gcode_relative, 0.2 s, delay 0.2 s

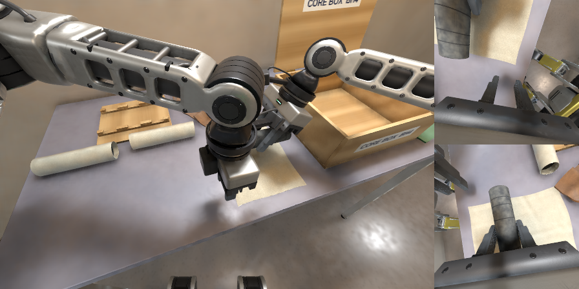R 419 -100 73, -14 45 -88, 95 30 0, 41. L 293 -19 77, 0 0 -100, -95 -30 0, 34. Base. Head 0 49. Camera 119 0 398, 66 0 -75, 0 -100 0

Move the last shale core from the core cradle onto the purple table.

T1 G91 G1 X-0.3 Y0.0 Z-14.8 A0.0 B0.0 C0.0 S30.0
